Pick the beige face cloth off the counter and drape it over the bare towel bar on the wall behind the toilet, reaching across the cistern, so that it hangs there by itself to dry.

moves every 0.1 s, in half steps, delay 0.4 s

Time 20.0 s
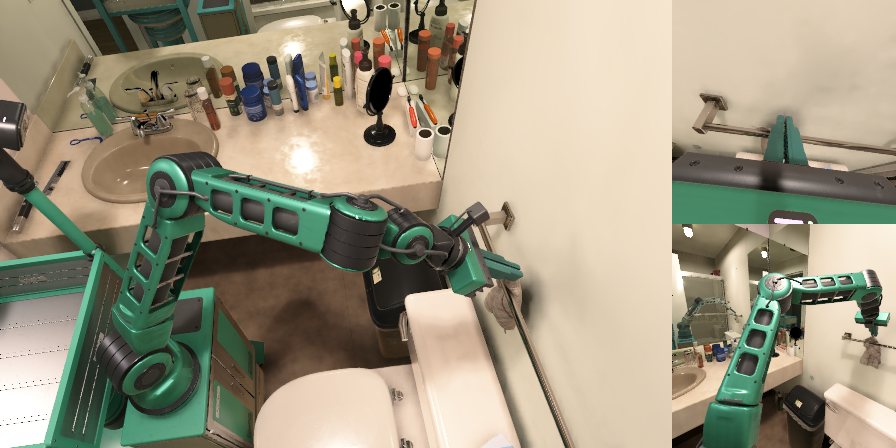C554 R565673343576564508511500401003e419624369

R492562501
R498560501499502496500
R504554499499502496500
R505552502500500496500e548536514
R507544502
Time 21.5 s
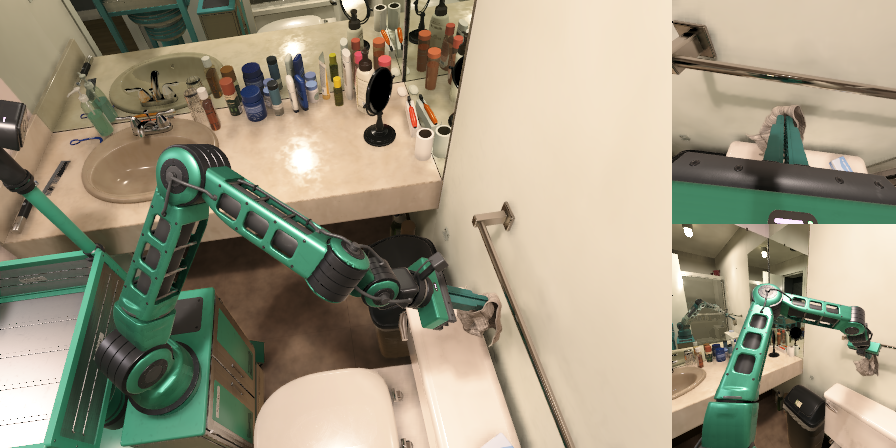C554 R559704343580559508510500401003e418630381

hold
hold
hold
hold
hold
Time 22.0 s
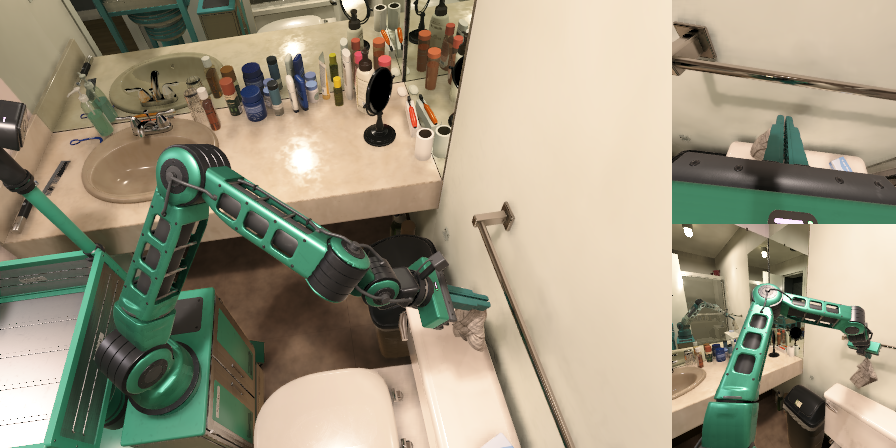C554 R559704343580559508510500401003e418630381

hold
hold
hold
hold
hold
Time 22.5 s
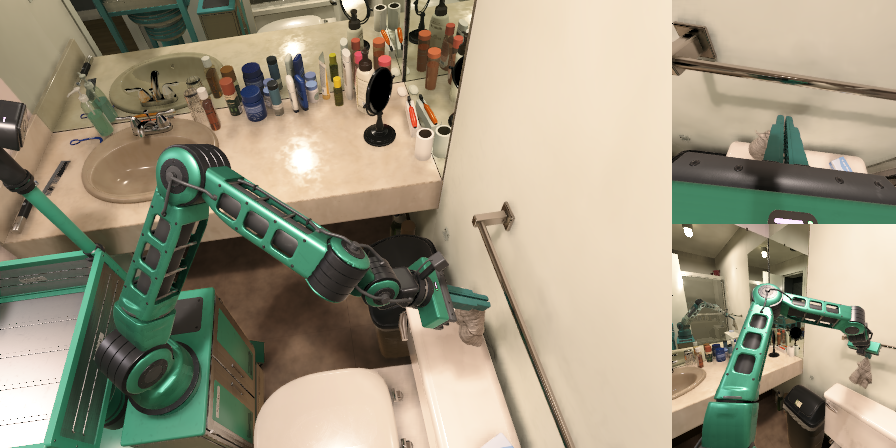C554 R559704343580559508510500401003e418630381

hold
hold
hold
hold
hold
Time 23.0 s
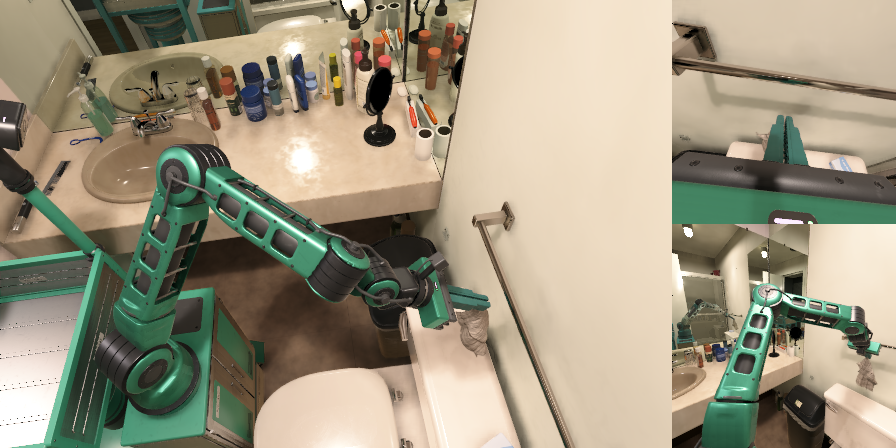C554 R559704343580559508510500401003e418630381

hold
hold
hold
hold
hold
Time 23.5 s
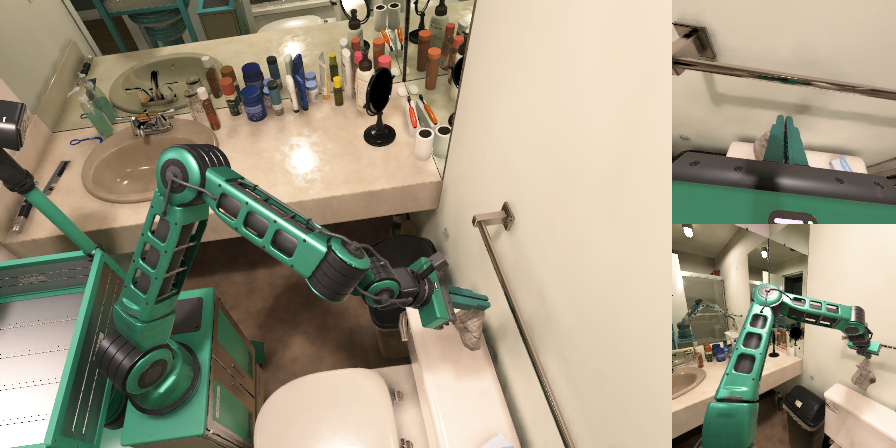C554 R559704343580559508510500401003e418630381

hold
hold
hold
hold
hold
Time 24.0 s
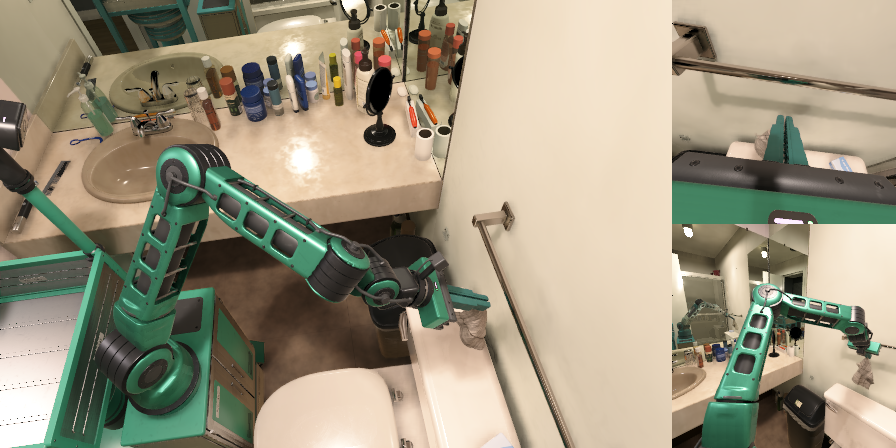C554 R559704343580559508510500401003e418630381

hold
hold
hold
hold
hold
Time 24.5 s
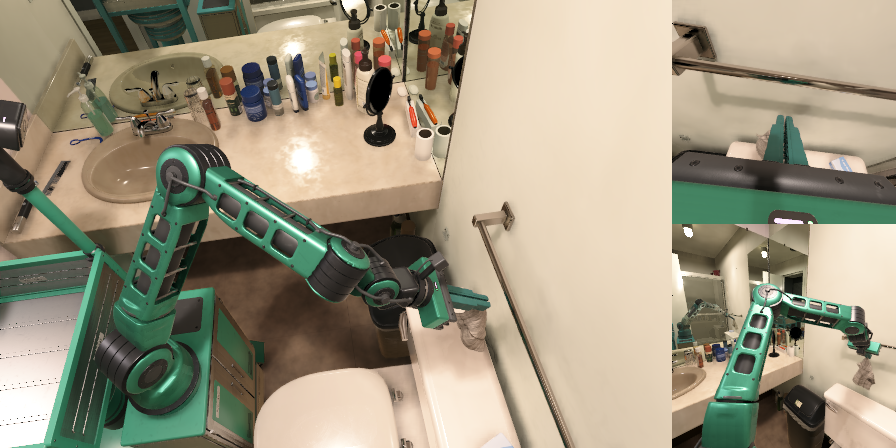C554 R559704343580559508510500401003e418630381

hold
hold
hold
hold
hold
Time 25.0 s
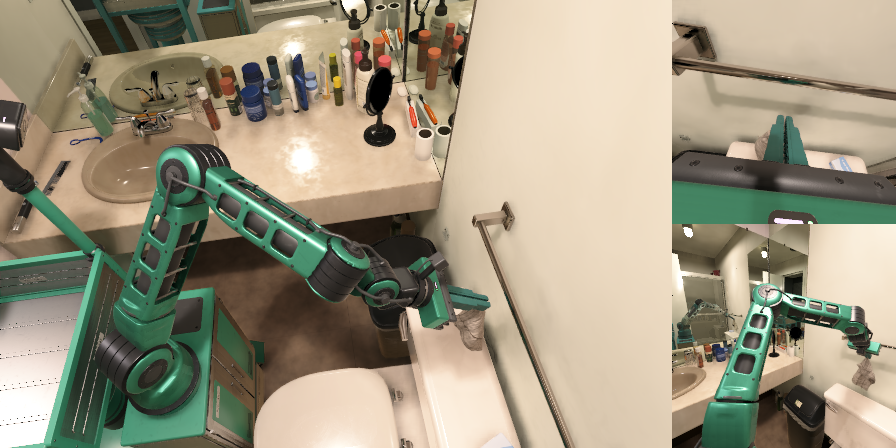C554 R559704343580559508510500401003e418630381

hold
hold
hold
hold
hold
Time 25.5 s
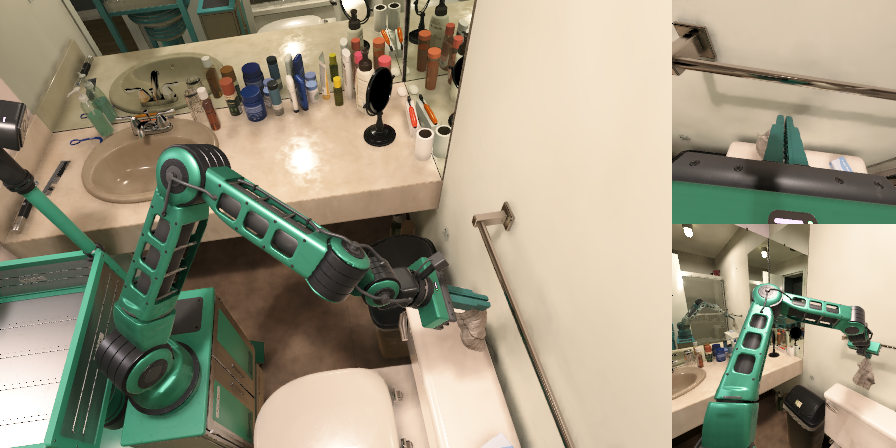C554 R559704343580559508510500401003e418630381

hold
hold
hold
hold
hold
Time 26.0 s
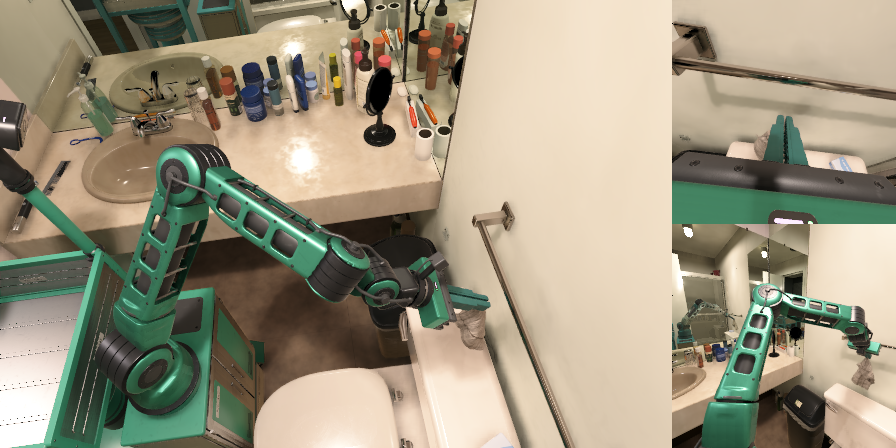C554 R559704343580559508510500401003e418630381

hold
hold
hold
hold
hold
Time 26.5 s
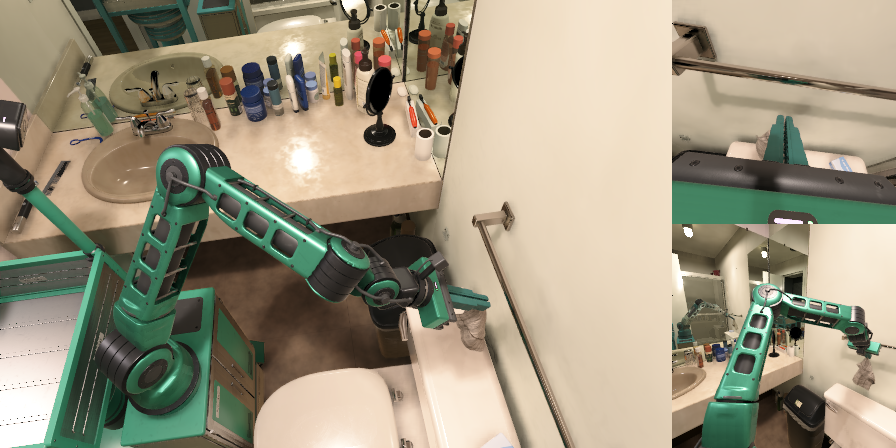C554 R559704343580559508510500401003e418630381

hold
hold
hold
hold
hold
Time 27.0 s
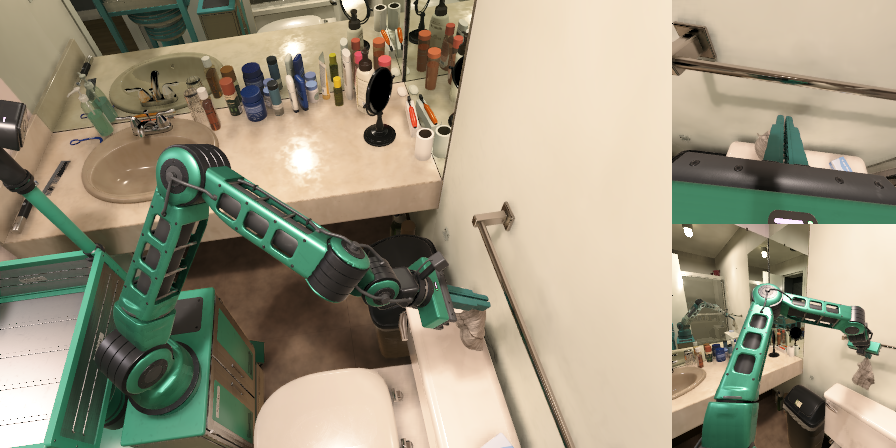C554 R559704343580559508510500401003e418630381

hold
hold
hold
hold
hold
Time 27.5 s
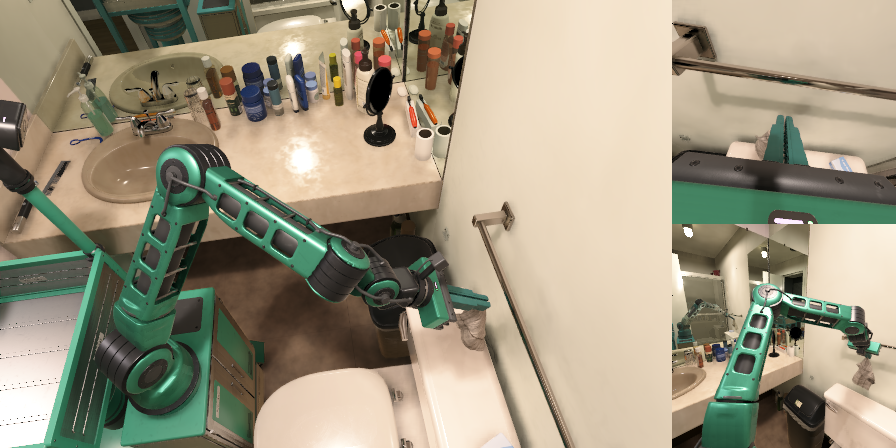C554 R559704343580559508510500401003e418630381

hold
hold
hold
hold
R485478499
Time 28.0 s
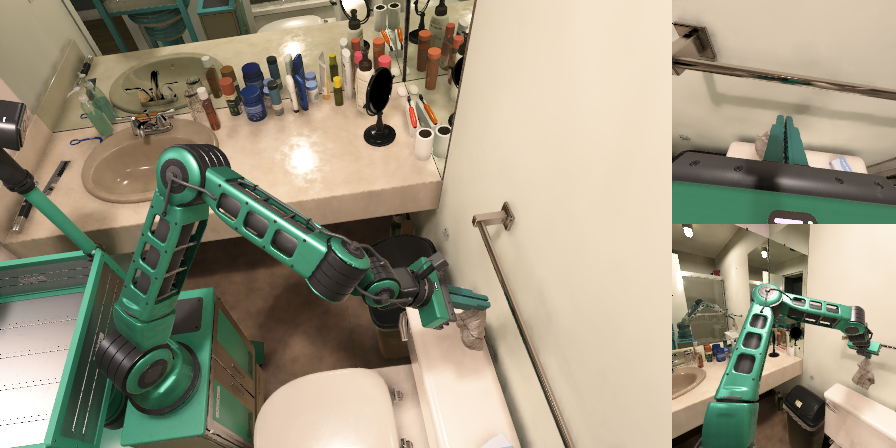C554 R559704343580559508510500401003e418630381

R473456497
R467428498499500498500
R469412497
R471396498499500498500e477476479
R480394499e484478476
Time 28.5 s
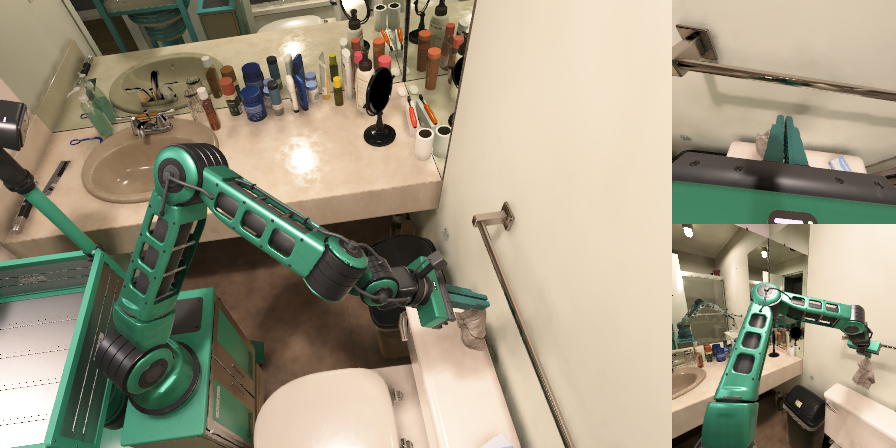C554 R558701343580559508510500401003e416629381

R489388500499500498500e493484475
R494388500500500496500
R496386501
R496388501
R498392501499500496500
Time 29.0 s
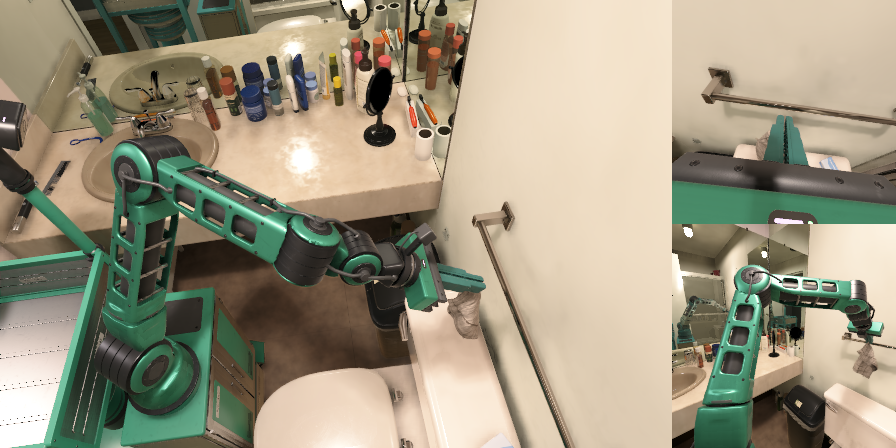C554 R552677342581558508510500401003e404620375

R500392500500500496500
R501396504500500496500
R503398501500500496500
R515408505500500494500
R529424504
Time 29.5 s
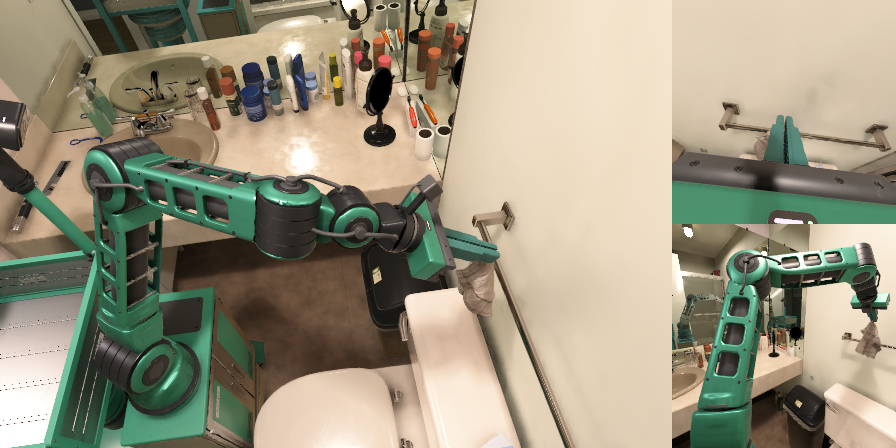C554 R552649342582556508510499401003e398614367

R543446507500500496500
R553466505
R555484509500500496500
R553496505
R548502508
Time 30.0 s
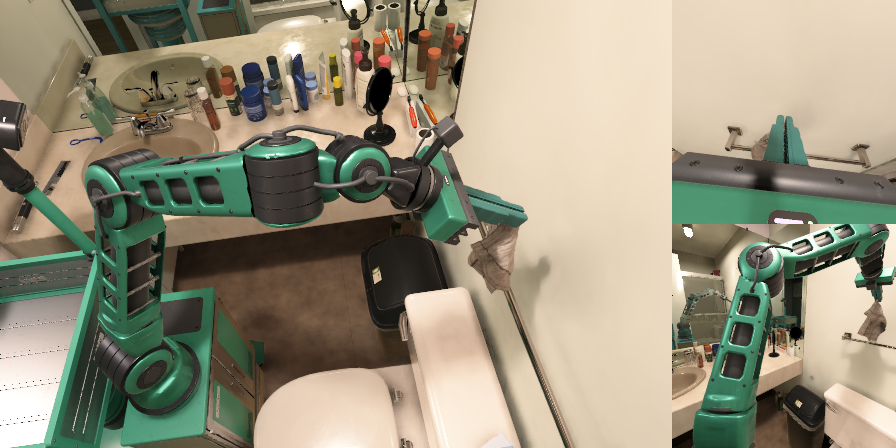C554 R558625343584554508510499400003e403612358

R544508505
R534516506
R525526503
R511530502e534524504
R503538501501500502500e523520510
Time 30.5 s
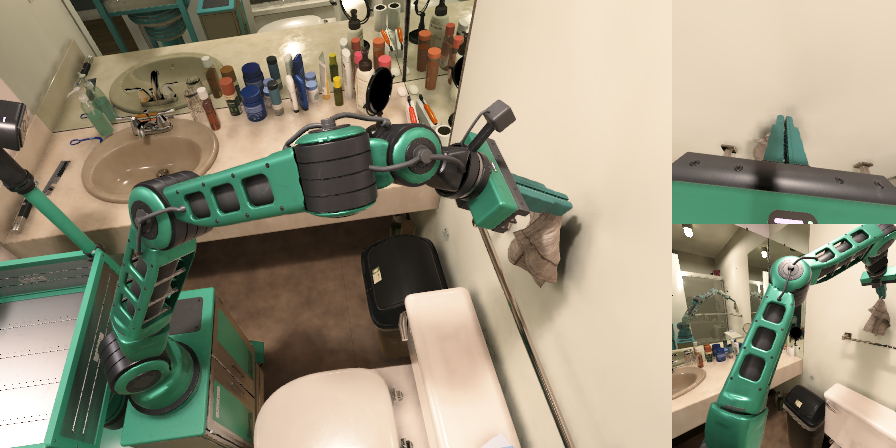C554 R573623344585553508510499400003e420617350

R494542502
R493548503499500503500
R494554502498502505500
R494556500498502505500
R494564502500500504500
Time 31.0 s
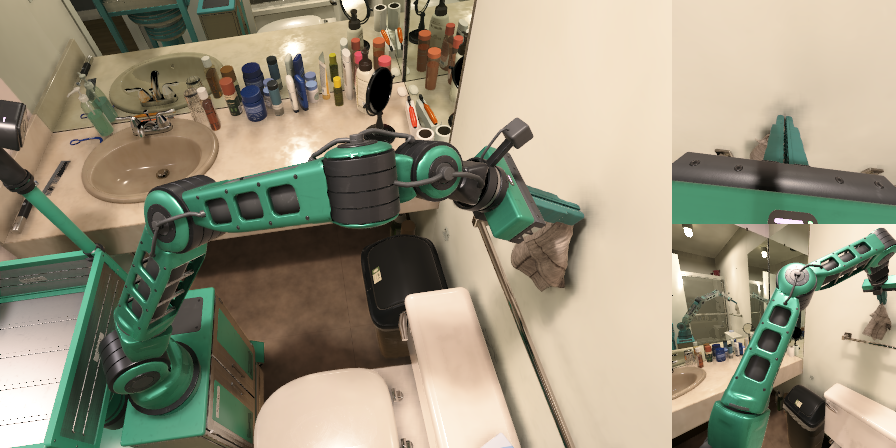C554 R578631344584553509510500401003e425620350

R494568500500500504500
R496574500500500504500e527528522
R494570500500500504500e529526519
R494562500e530528518
R494550502499500503500e532530516
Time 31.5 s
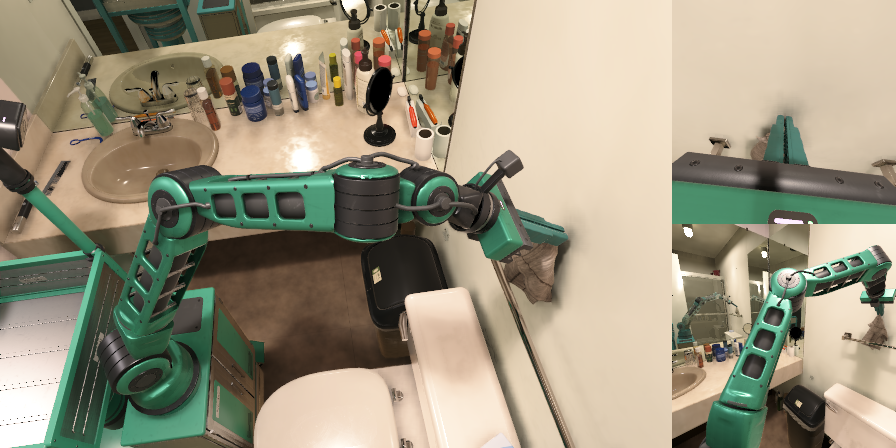C554 R578647345582556508510500401003e423622358

R494526500
R496506500
hold
hold
hold
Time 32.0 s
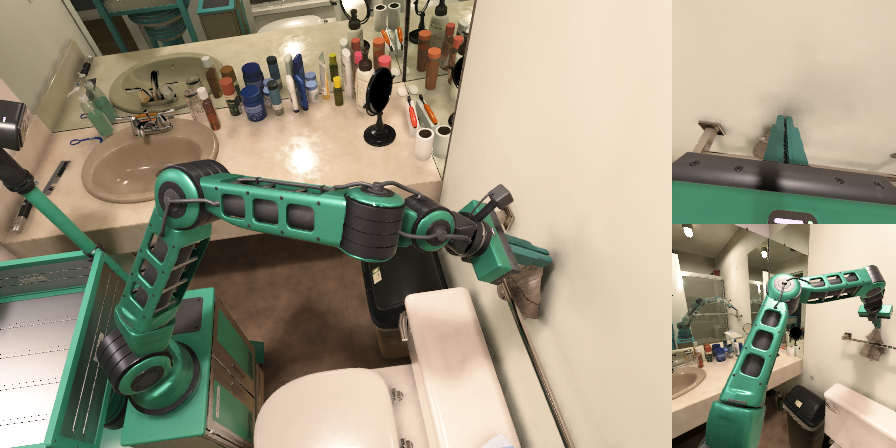C554 R578664345581558508511500401003e423624364

hold
hold
hold
hold
R492516501500502500500
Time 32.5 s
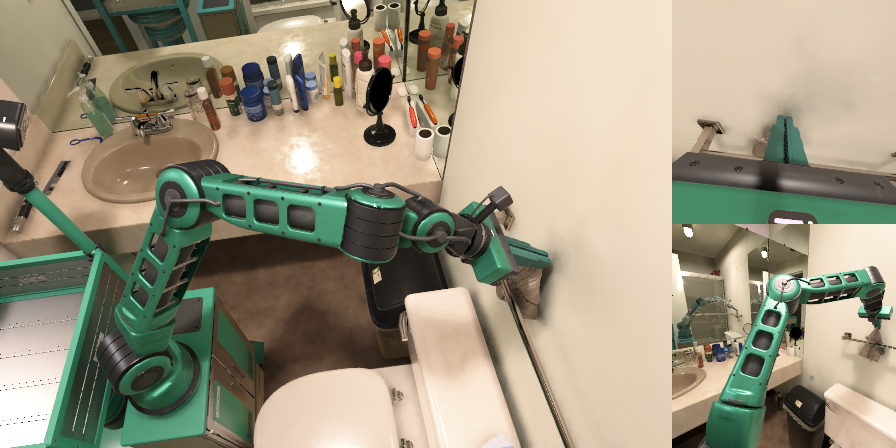C554 R578664345581559508510500401003e424625364

R487536499
R477546500
R464542496
R452530499499500498500
R444516493500500496500e481498518
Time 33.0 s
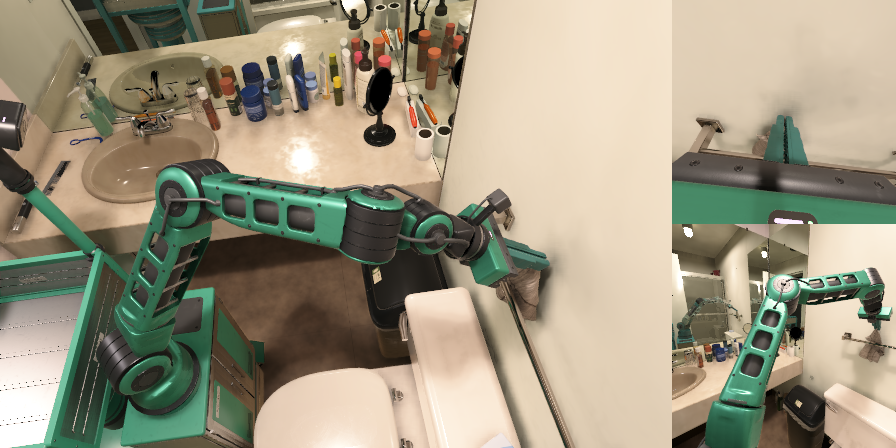C554 R577667345581559508510500400003e423625365

R440512495500500496500e478494515
R442518494500502496500
R456530497500502494500
R469538497499500492500
R483546500501500491500
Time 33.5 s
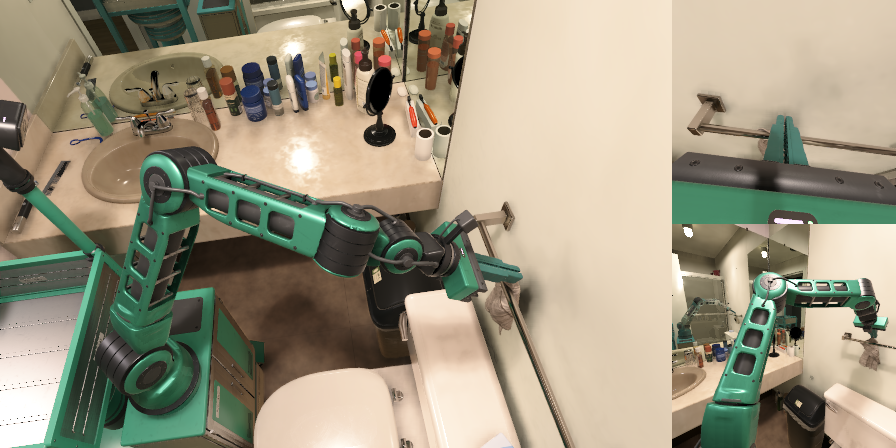C554 R567676343582557508510500401003e416623371

R491544499501500491500
R501540502501500491500
R504534500502500493500
R503518501500500496500
hold
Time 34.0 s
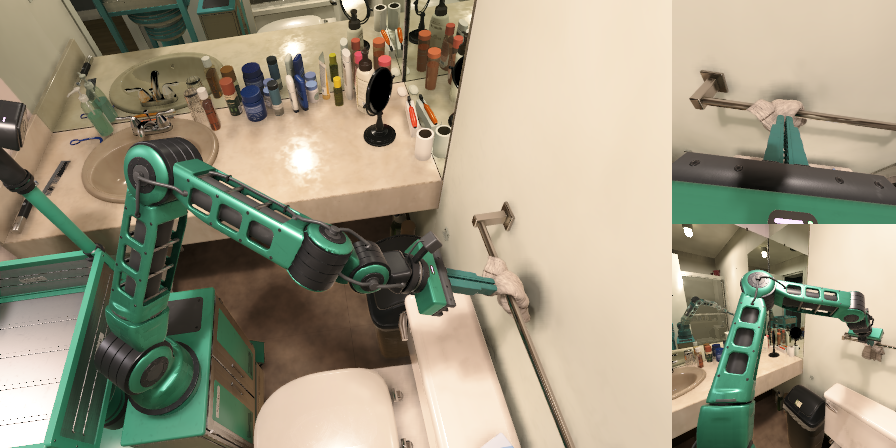C554 R559686343586551509510500400003e408622376

R496496501
hold
hold
hold
hold
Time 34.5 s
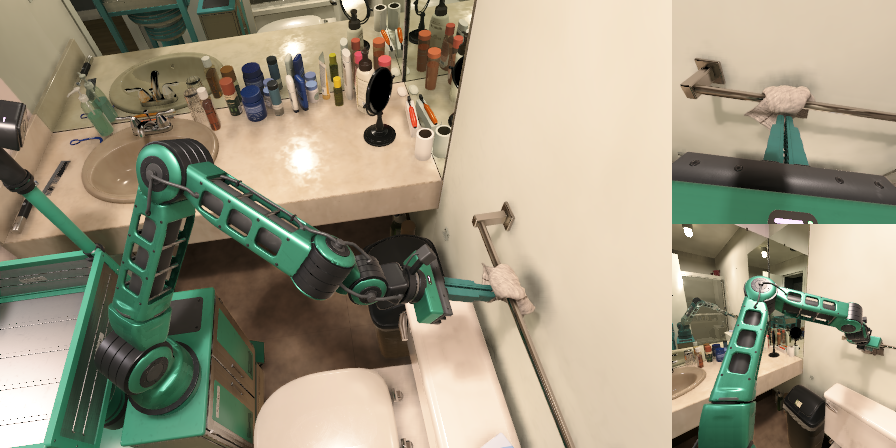C554 R560692343588547509510500401003e411625379

hold
hold
hold
hold
hold
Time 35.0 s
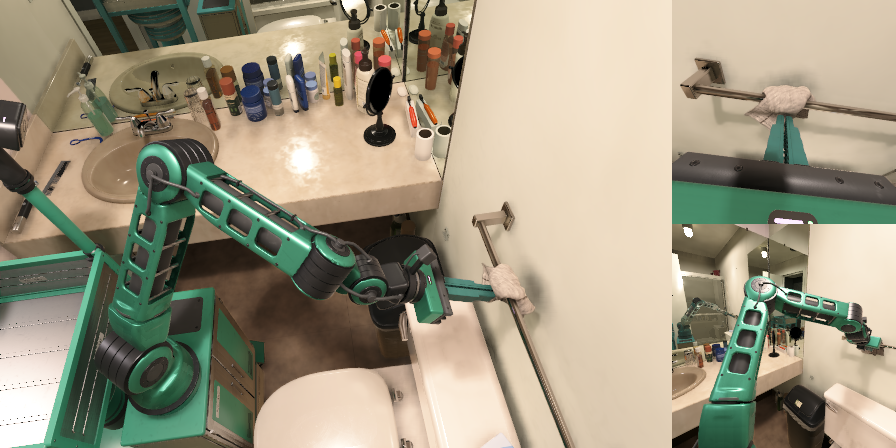C554 R560692343588547509510500401003e411625379

hold
R497506499
R497516499e534522506
R496512501
R496502500
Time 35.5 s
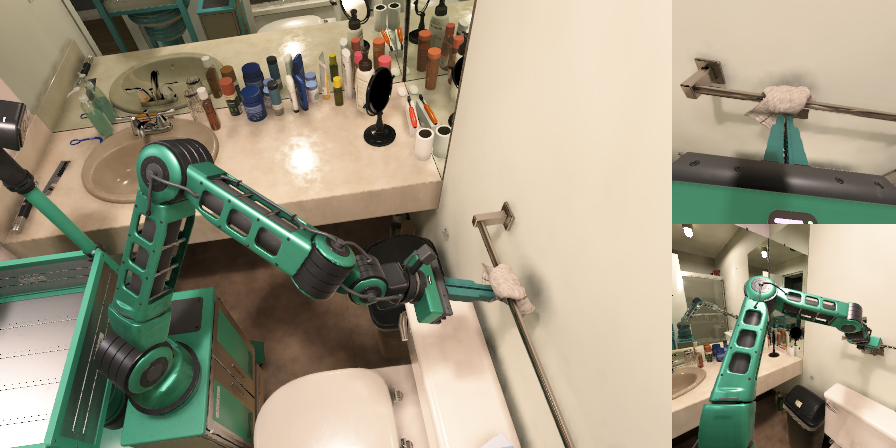C554 R560692343588547509510500401003e411625379

hold
hold
hold
hold
hold
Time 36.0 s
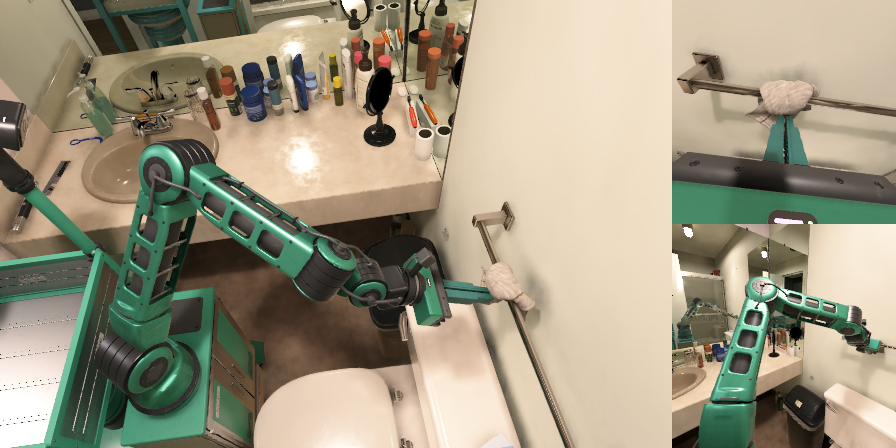C554 R560695343588547509510500401003e412626379

hold
hold
hold
hold
hold
